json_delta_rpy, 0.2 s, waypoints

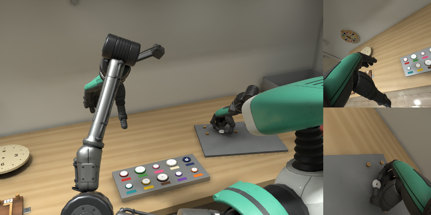R 643 -278 853, 1 1 -100, 97 24 1, 10, tips 17 29 107, 18 63 108, 6 44 69, -10 40 62, -21 39 56. L 467 285 1185, 0 0 -100, -100 0 0, 96, tips 15 12 123, 21 -106 124, 4 -106 125, -13 -107 122, -28 -104 102. Base. Camera -242 613 1578, 75 -50 -44, -57 -82 -3

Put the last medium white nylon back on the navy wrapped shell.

{"right": {"position": {"x": 0.2, "y": -0.1, "z": -1.1}, "grip": 0.06, "thumb": {"thumb_x": 0.0, "thumb_y": 0.9, "thumb_z": -0.8}, "index": {"index_x": 0.5, "index_y": -3.5, "index_z": -1.1}, "middle": {"middle_x": 0.0, "middle_y": 0.0, "middle_z": -2.4}, "ring": {"ring_x": -0.1, "ring_y": 0.1, "ring_z": -1.3}, "little": {"little_x": 0.3, "little_y": 0.9, "little_z": -1.3}}, "left": {"position": {"x": 0.4, "y": 0.0, "z": -0.2}}}
